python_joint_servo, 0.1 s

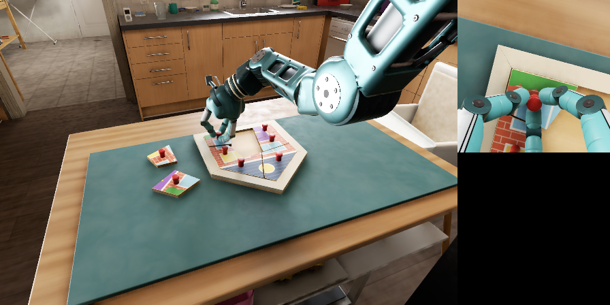R joints 7 20 68 50 -65 87, 586 33 47, 33 6 -94, -34 -92 -18, 13, tips 0 -15 152, 14 8 152, -12 7 152. Torso joints 830. Base. Camera -10 289 436, 74 -35 -58, -44 -90 -1
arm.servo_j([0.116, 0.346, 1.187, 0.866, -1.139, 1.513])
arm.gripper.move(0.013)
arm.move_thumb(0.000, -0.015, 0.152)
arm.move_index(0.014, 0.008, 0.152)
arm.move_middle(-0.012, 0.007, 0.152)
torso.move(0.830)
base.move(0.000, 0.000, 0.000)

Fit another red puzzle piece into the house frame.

arm.servo_j([0.114, 0.350, 1.176, 0.868, -1.133, 1.508])
arm.gripper.move(0.015)
arm.move_index(0.015, 0.009, 0.152)
arm.move_middle(-0.013, 0.007, 0.152)
